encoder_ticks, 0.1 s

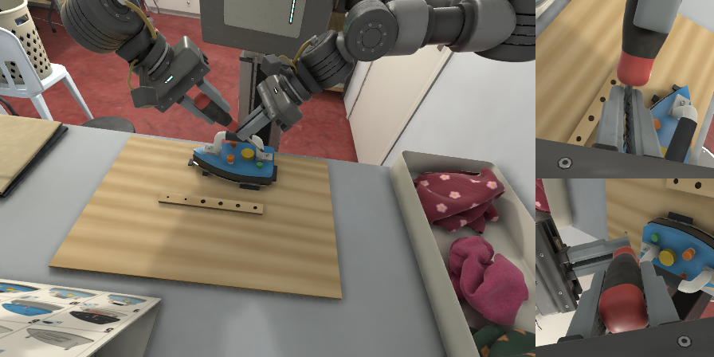R joints 107 21 -104 90 -45 43 -28, 518 -10 1068, -28 60 -75, 31 -68 -67, 29. L joints 102 35 -103 125 -38 -14 -69, 496 39 1014, 30 -64 -71, -91 -42 0, 5. Torso joints 713. Camera 917 126 1367, -66 -3 -75, -17 98 11
3271,2293,870,3068,1533,2538,1732,29,3208,2442,877,3470,1614,1891,1266,5,713

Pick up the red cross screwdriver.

3271,2294,870,3068,1534,2539,1731,0,3207,2444,877,3471,1616,1890,1264,0,713
